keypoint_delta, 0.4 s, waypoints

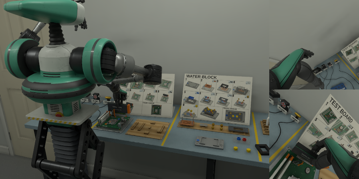R -137 631 1499, 0 100 0, 36 0 93, 16, tips 15 30 124, 24 60 125, 7 60 125, -10 42 56, -22 42 51. L -360 135 1641, 0 100 0, -33 0 -94, 96, tips 15 12 123, 21 -106 124, 4 -106 125, -13 -107 122, -28 -104 102. Base. Camera 735, -2 33 94, 100 5 0

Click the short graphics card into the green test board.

R499501500505500513495500486t502517495i499493498m499491496r500500500l500500500 L499500500 B500500500
